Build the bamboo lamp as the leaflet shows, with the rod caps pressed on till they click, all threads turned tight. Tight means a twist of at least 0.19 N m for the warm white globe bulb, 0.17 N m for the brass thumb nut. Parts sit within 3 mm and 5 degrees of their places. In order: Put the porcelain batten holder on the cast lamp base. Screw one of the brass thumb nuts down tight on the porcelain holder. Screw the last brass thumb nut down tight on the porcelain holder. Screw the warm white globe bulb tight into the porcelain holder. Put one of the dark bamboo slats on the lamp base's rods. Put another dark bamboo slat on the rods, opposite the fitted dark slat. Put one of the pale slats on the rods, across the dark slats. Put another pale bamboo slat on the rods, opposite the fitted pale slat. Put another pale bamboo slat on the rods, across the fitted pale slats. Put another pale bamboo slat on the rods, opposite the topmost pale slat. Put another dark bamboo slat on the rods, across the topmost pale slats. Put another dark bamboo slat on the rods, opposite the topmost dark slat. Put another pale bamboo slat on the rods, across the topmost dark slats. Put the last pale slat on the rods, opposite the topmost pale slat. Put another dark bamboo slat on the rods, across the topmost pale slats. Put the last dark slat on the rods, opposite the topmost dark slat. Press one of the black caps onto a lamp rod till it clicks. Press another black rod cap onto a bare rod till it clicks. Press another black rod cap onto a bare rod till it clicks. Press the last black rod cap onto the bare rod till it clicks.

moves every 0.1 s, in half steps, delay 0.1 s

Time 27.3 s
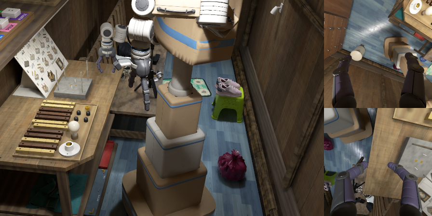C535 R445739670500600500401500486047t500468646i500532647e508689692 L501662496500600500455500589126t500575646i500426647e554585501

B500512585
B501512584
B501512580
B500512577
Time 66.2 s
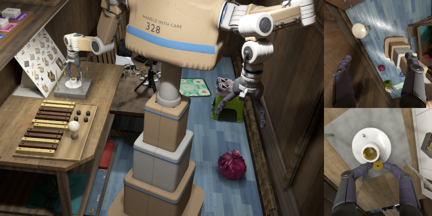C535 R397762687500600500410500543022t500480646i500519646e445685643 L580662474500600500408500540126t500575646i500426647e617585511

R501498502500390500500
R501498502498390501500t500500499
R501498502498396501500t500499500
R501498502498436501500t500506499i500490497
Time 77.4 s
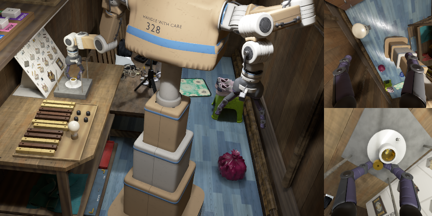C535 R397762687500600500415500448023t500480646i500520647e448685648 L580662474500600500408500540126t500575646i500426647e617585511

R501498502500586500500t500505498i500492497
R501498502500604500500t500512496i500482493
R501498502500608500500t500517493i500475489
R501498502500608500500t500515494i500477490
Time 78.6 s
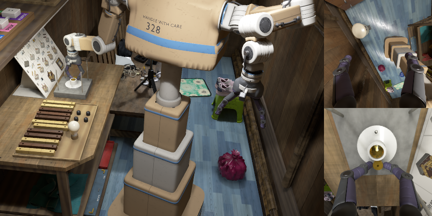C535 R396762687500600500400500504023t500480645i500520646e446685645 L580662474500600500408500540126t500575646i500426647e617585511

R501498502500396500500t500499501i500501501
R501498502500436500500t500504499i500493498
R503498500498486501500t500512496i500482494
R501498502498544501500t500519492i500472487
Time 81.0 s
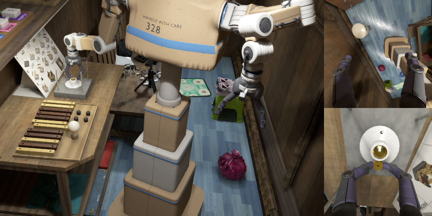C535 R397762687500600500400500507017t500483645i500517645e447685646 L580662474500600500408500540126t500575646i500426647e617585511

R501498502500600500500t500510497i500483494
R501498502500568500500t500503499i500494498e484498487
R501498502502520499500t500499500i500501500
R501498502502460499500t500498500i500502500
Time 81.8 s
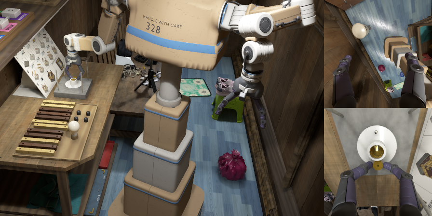C535 R396762687500600500400500494023t500480645i500519646e446685645 L580662474500600500408500540126t500575646i500426647e617585511

R501498502498396501500t500500501i500501501
R503498500498436501500t500504499i500493498
R501498502498486501500t500512496i500482493
R501500502498544501500t500518493i500473488
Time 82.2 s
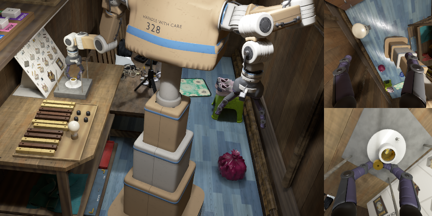C535 R397762687500600500415500448021t500481645i500519646e448685648 L580662474500600500408500540126t500575646i500426647e617585511

R501498502500586500500
R501498502500606500500t500517493
R501498502500608500500t500516494i500476490
R501498502500606500500t500515494i500478491
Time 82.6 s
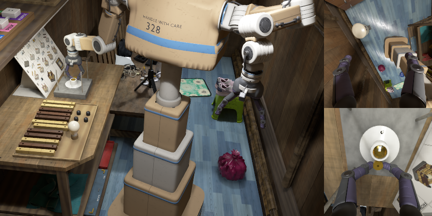C535 R397762687499600500400499506018t500482645i500517645e446685645 L580662474500600500408500540126t500575646i500426647e617585511

R501498502500600500500t500511496i500483494
R501498502500566500500t500504499i500494498
R501498502500520500500t500499500i500501500
R501498502502462499500t500498500i500501500
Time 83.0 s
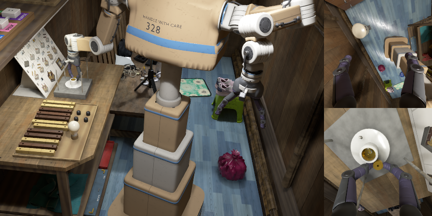C535 R397762687499600500420500560020t500482646i500518646e444685642 L580662474500600500408500540126t500575646i500426647e617585511

R501498502502416499500
R501498502500392500500
R501498502498388501500
R501498502498388501500
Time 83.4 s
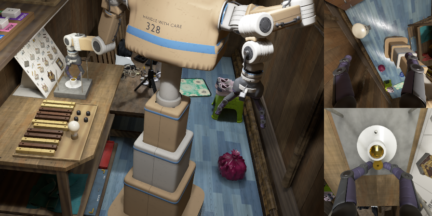C535 R396762687500600500400500504023t500480645i500519646e446685644 L580662474500600500408500540126t500575646i500426647e617585511

R501498502500398500500t500502499i500497499
R503498500500438500500t500509497i500486495
R503498500498488501500t500516494i500477490
R501498502498542501500t500517493i500474488
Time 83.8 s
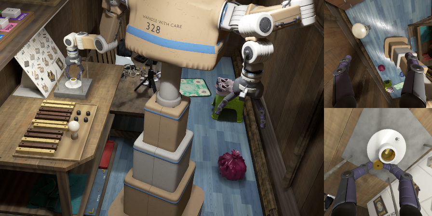C535 R397762687500600501414500448019t500482645i500518645e448685648 L580662474500600500408500540126t500575646i500426647e617585511

R501498502498586501500
R501498502500606500500t500515494i500476489
R501498502500606500500t500514494i500477490
R501498502500606500500t500514495i500478491
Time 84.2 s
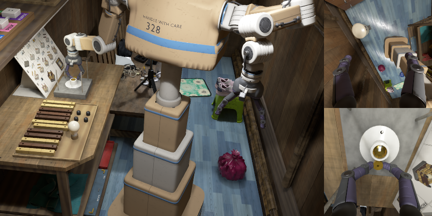C535 R397762687499600500401499516017t500483645i500517645e446685644 L580662474500600500408500540126t500575646i500426647e617585511

R501498502500600500500t500510497i500484494
R501498502500566500500t500503499i500494498
R501498502500520500500t500499500i500501500
R501498502502462499500t500498500i500502500
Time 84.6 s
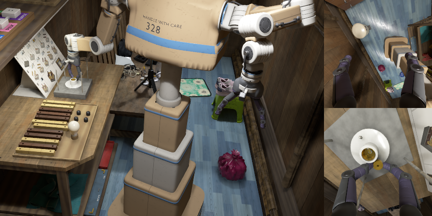C535 R397762687499600500420499560020t500482645i500518646e444685642 L580662474500600500408500540126t500575646i500426647e617585511

R501498502502414499500
R501500502500392500500
R501498502500390500500t500501499
R501498502498390501500i500499499
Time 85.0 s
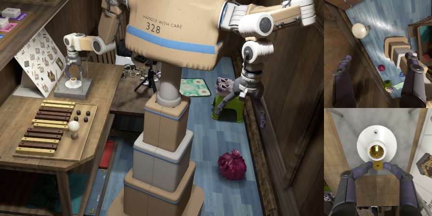C535 R396762687500600500400500504023t500480645i500520646e446685645 L580662474500600500408500540126t500575646i500426647e617585511

R501498502498396501500i500499500
R501498502498434501500
Ri500499500
Rt500501500
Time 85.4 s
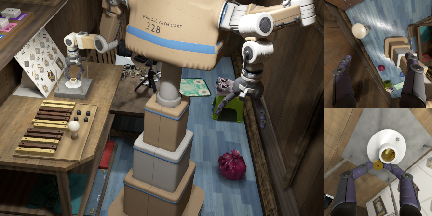C535 R397762687500600500415500447023t500480645i500520646e448685649 L580662474500600500408500540126t500575646i500426647e617585511

Ri500498499
Rt500500501i500497500
R501498502500502500500t500507498i500487496
R501498502500512500500t500514495i500477491
R501498502500548500500t500517493i500474488
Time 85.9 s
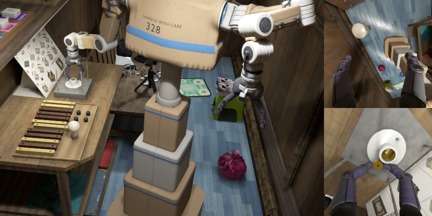C535 R396762687500600500415500448020t500481645i500518646e448685649 L580662474500600500408500540126t500575646i500426647e617585511

R503498500500584500500t500518493i500474488
R503498500500604500500t500517493i500475489
R501498502500608500500t500516494i500476490
R501498502500608500500t500514494i500477490
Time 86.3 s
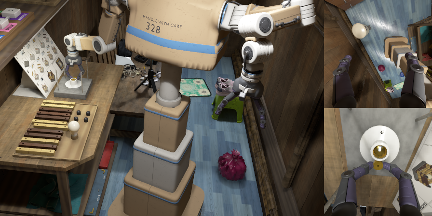C535 R397762687499600500401499516018t500482645i500517646e446685644 L580662474500600500408500540126t500575646i500426647e617585511

R501498502500600500500t500511496i500483493
R501498502499564498500t500504499i500494498
R501498502499518498500t500499500i500501500
R501498502502462499500t500498500i500502500
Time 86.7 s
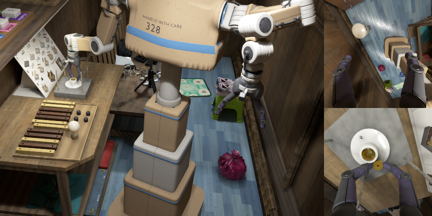C535 R397762687500600499420500559021t500481645i500519646e444685643 L580662474500600500408500540126t500575646i500426647e617585511

R501498502503416500500i500501500
R501498502501392502500
R501498502498388501500
R501498502500388500500
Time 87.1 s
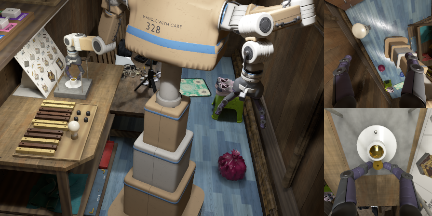C535 R396762687500600500400500504023t500480645i500520646e446685645 L580662474500600500408500540126t500575646i500426647e617585511

R501498502500398500500t500501500i500497500e506498515
R503500500498438501500t500509497i500486495
R501498502498486501500t500516494i500476490
R501498502500542500500t500517493i500474488
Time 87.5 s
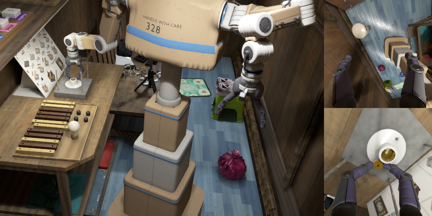C535 R397762687499600500414500449019t500482645i500517645e448685648 L580662474500600500408500540126t500575646i500426647e617585511

R501498502500586500500
R501498502498606501500t500515494i500476489
R501496502498610501500t500514495i500478491
R501496502499608498500i500479491
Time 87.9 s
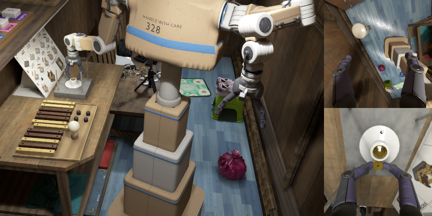C535 R396762687499600500400499507017t500483645i500516645e446685645 L580662474500600500408500540126t500575646i500426647e617585511

R501498502499598498500t500510497i500484494
R501498502502566499500t500503499i500494498
R503498500502522499500t500499500i500501500
R503498500500462500500t500498500i500502500
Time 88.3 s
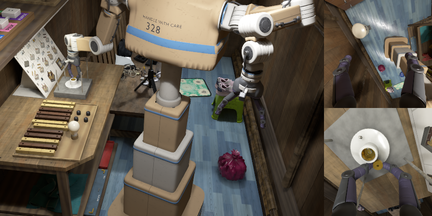C535 R396762687500600500420500560019t500482645i500517646e443685642 L580662474500600500408500540126t500575646i500426647e617585511

R501498502500414500500t500499499
R501498502500390500500
R501498502500388500500
R501498502498390501500
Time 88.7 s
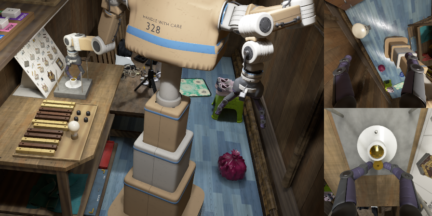C535 R397762687500600500400500504023t500480645i500520646e446685644 L580662474500600500408500540126t500575646i500426647e617585511

R501498502500396503500t500501502i500498501
R501498502498438501500t500504500i500491498
R501498502500488500500t500511496i500481493
R501500502500544500500t500516493i500474488
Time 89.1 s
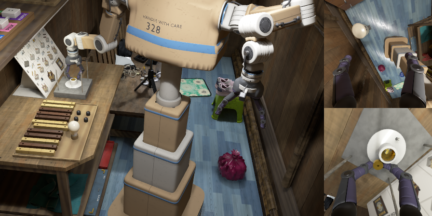C535 R397762687500600500414500448021t500481646i500519646e448685648 L580662474500600500408500540126t500575646i500426647e617585511

R501498502498586501500t500513494i500478490
R503498500498606501500t500514495i500478491
R501498502500606500500t500513495i500479491
R501498502500606500500i500479492
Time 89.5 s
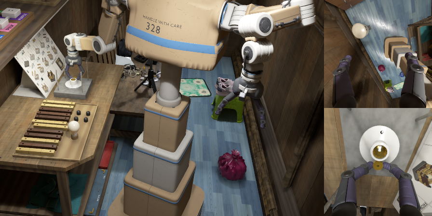C535 R397762687499600500400499507019t500482645i500518646e446685645 L580662474500600500408500540126t500575646i500426647e617585511

R501498502500600500500t500510497i500484495
R501498502500568500500t500503499i500495498
R500498500500520497500t500499500i500501500
R501498502502460499500t500498500i500502500
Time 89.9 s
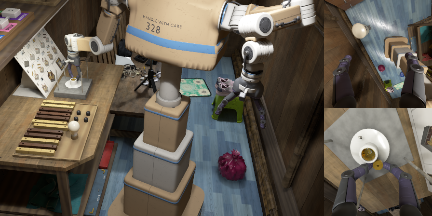C535 R397762687499600500420499561021t500481645i500518646e444685642 L580662474500600500408500540126t500575646i500426647e617585511

R501498502500414500500
R501498502500392500500
R501498502500388500500i500501500
R501498502498388501500t500499500
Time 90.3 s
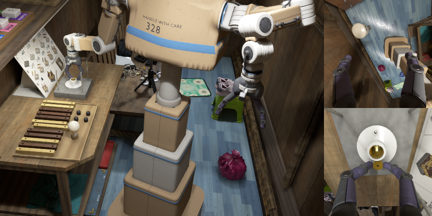C535 R396762687500600500400500504024t500479645i500520646e446685645 L580662474500600500408500540126t500575646i500426647e617585511

R501498502498396501500t500502500i500498500
R501498502498438501500t500506499i500490497
R501498502498488501500t500513496i500480492
R501498502498544501500t500501500i500496499
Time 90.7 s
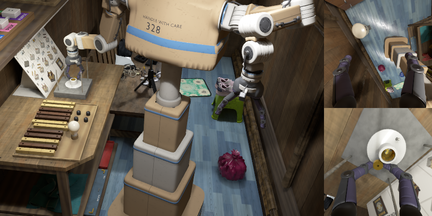C535 R397762687500600500415500448019t500482645i500518646e448685648 L580662474500600500408500540126t500575646i500426647e617585511

R501498502500586500500t500507497i500487495
R503498500500606500500t500513494i500479491
R503498500500608500500t500513495i500481492
R501498502500606500500
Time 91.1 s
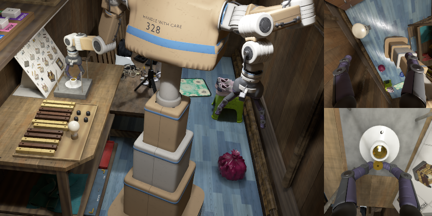C535 R397762687499600500401499516017t500483645i500517646e446685644 L580662474500600500408500540126t500575646i500426647e617585511

R501496502500600500500t500508497i500486495
R501496502500568500500t500503499i500495499
R501498502502518499500t500499500i500501500
R501498502502462499500t500498500i500502500
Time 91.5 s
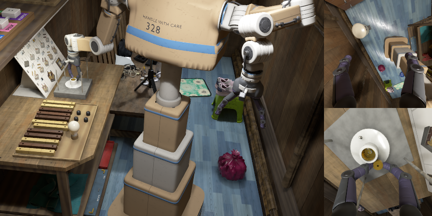C535 R396762687499600500420499560019t500482645i500517646e444685642 L580662474500600500408500540126t500575646i500426647e617585511

R501498502500414500500
R501498502500392500500
R501498502500386500500
R501498502500388500500
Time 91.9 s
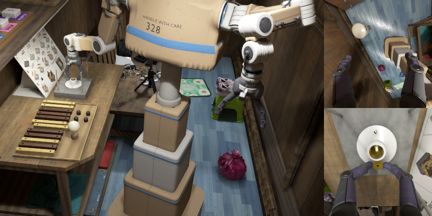C535 R396762687500600500400500504023t500480645i500520646e446685645 L580662474500600500408500540126t500575646i500426647e617585511

R503498500498398501500t500502501i500498501
R503498500498436501500t500503500i500494499
R501498502498488501500t500509497i500484494
R501500502500544500500t500516493i500475488
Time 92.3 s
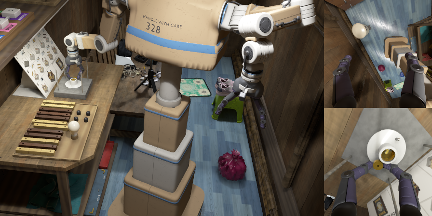C535 R397762687500600500414500448022t500481646i500519647e448685648 L580662474500600500408500540126t500575646i500426647e617585511

R501498502500586500500t500513494i500478490
R501498502498604501500t500513495i500479491
R501498502498608501500i500479492
R501496502499606498500t500513495
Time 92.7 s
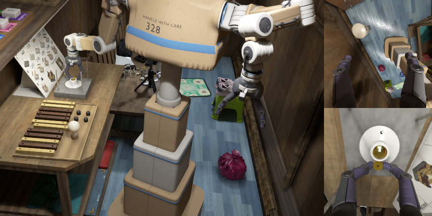C535 R397762687499600500400499506018t500482645i500517646e447685645 L580662474500600500408500540126t500575646i500426647e617585511

R501496502499600498500t500510497i500484494
R501498502502566499500t500503499i500494498
R501498502502520499500t500499500i500501500
R501498502500462500500t500499500i500502500
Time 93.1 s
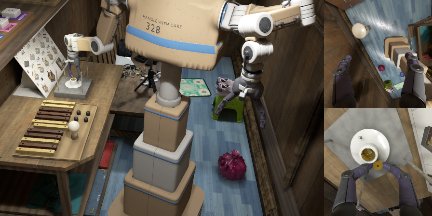C535 R396762687500600500420500560021t500481645i500518646e444685643 L580662474500600500408500540126t500575646i500426647e617585511

R501498502500414500500
R501498502501394502500
R501498502501388502500t500500499
R501498502500388500500e509498513
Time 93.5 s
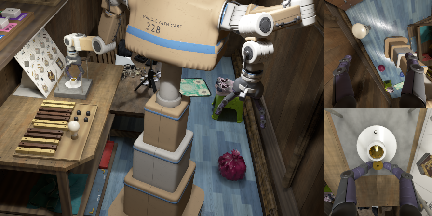C535 R396762687500600500400500494023t500480645i500520646e447685646 L580662474500600500408500540126t500575646i500426647e617585511

R502498503500396500500
R501498502498434501500
hold
Rt500501500
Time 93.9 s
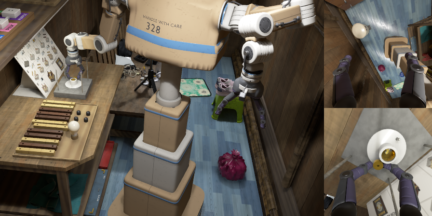C535 R397762687499600500415500447023t500480644i500520646e448685648 L580662474500600500408500540126t500575646i500426647e617585511

R500498500500500500500
hold
hold
R501498502500502500500t500497501i500496500
R501498502500512500500t500503500i500492498
